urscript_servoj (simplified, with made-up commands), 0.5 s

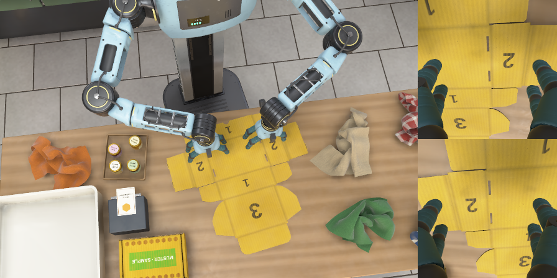R joints 73 37 -87 101 75 -85 -23, 455 -112 95, 0 2 -100, 5 100 2, 109, tips 19 -62 131, 19 63 132, -19 63 131, -19 -63 131. L joints 73 31 -86 96 75 -85 -28, 465 88 94, -1 -2 -100, 5 100 -2, 109, tips 19 63 132, 19 -63 132, -19 -63 131, -19 63 132. Torso joints 786. Base. Camera 863 -200 1411, -32 7 -94, 27 96 -2
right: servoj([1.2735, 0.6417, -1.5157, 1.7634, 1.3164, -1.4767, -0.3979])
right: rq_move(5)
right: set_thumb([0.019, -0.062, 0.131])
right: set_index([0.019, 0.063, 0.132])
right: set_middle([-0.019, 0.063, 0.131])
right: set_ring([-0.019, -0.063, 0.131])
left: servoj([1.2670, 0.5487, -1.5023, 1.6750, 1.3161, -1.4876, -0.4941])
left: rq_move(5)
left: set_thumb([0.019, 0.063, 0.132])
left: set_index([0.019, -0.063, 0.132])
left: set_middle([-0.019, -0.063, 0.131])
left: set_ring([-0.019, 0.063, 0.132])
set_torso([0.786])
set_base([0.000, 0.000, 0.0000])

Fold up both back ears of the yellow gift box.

right: servoj([1.1990, 0.6852, -1.4585, 1.5248, 1.4283, -1.2656, -0.7298])
right: rq_move(98)
right: set_thumb([0.019, -0.040, 0.123])
right: set_index([0.019, 0.043, 0.129])
right: set_middle([-0.019, 0.042, 0.128])
right: set_ring([-0.019, -0.041, 0.126])
left: servoj([1.1730, 0.6155, -1.4209, 1.4705, 1.4071, -1.2893, -0.7726])
left: rq_move(100)
left: set_thumb([0.019, 0.041, 0.125])
left: set_index([0.019, -0.041, 0.125])
left: set_middle([-0.019, -0.039, 0.123])
left: set_ring([-0.019, 0.040, 0.125])
set_torso([0.785])
set_base([0.000, 0.000, -0.0004])
